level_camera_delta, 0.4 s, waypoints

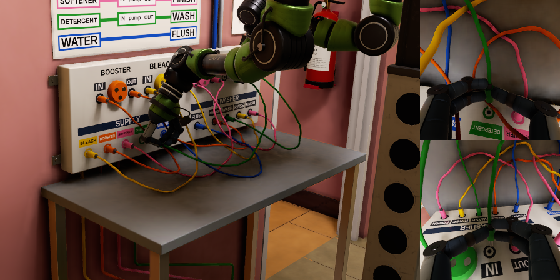R 106 324 1702, -28 96 8, -60 -10 -80, 4, tips 0 -10 126, 12 10 130, -12 13 132. L -114 458 1449, -10 96 26, -70 12 -71, 4, tips 0 10 126, 12 -11 130, -12 -12 131. Base. Camera 530, 1 29 96, 100 -4 0

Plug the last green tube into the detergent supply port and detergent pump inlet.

R500500500500500500496t500513492i500488493m500484490 L541485476518446492496t500488492i500512493m500515491 B500500500
